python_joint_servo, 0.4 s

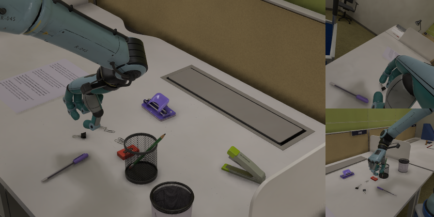R joints -51 -11 24 115 46 66 -112, 381 380 859, -11 -3 -99, -77 64 7, 13, tips 21 34 128, 21 78 129, 7 52 88, -12 48 79, -26 46 71. Camera 678 -700 1609, -7 84 -54, 100 9 0
arm.servo_j([-0.889, -0.196, 0.415, 2.011, 0.801, 1.150, -1.961])
arm.gripper.move(0.013)
arm.move_thumb(0.021, 0.034, 0.128)
arm.move_index(0.021, 0.078, 0.129)
arm.move_middle(0.007, 0.052, 0.088)
arm.move_ring(-0.012, 0.048, 0.079)
arm.move_little(-0.026, 0.046, 0.071)

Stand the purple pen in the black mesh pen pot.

arm.servo_j([-0.909, -0.131, 0.483, 2.038, 0.839, 1.063, -2.126])
arm.move_index(0.021, 0.078, 0.130)
arm.move_ring(-0.011, 0.048, 0.078)
arm.move_little(-0.025, 0.046, 0.071)
